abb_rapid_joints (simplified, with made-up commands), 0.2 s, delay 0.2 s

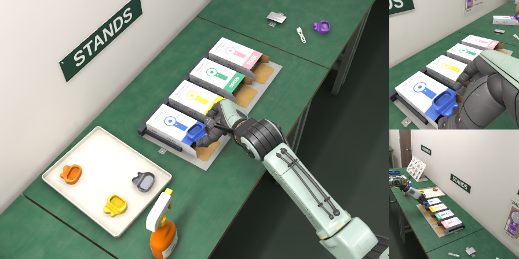R joints 13 1 108 -14 -60 68, 640 -137 92, 55 24 -80, 39 -92 0, 39, tips 19 16 149, 19 96 150, 8 52 89, -14 48 79. Torso joints 608. Base. Camera 229 403 1008, 38 -46 -80, -80 -60 -3
MoveAbsJ [12.8,1.0,107.7,-13.6,-60.2,68.1], v10, fine, tool0;
g_MoveTo 39.3;
Set_thumb [19.2,15.7,148.7];
Set_index [19.4,95.6,149.9];
Set_middle [8.1,52.5,89.2];
Set_ring [-13.5,47.9,79.4];
Set_torso [608.0];
Set_base [0.0,0.0,0.0];

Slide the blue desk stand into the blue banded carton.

MoveAbsJ [4.5,0.8,105.6,-33.3,-64.8,96.8], v400, fine, tool0;
g_MoveTo 39.2;
Set_thumb [19.2,14.9,148.7];
Set_index [19.5,95.4,149.9];
Set_middle [8.1,52.1,88.9];
Set_ring [-13.5,47.9,79.5];
Set_base [-0.1,0.0,0.0];
